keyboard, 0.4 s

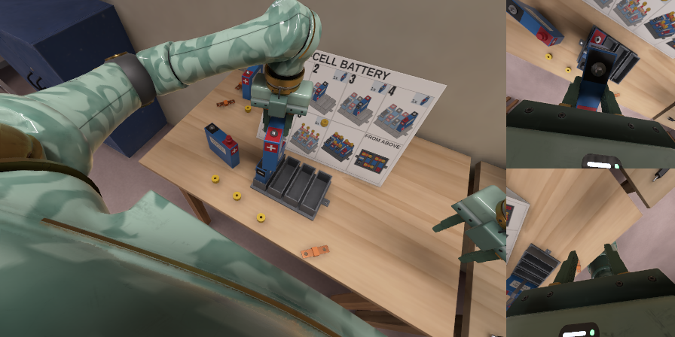R 375 423 102, 1 100 1, 41 0 -91, 50. L 54 385 348, 0 100 -1, 97 0 -25, 34. Base. Camera 647, 0 85 53, 100 0 0

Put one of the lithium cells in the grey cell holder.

L> d40 f57 s4 e14 x10
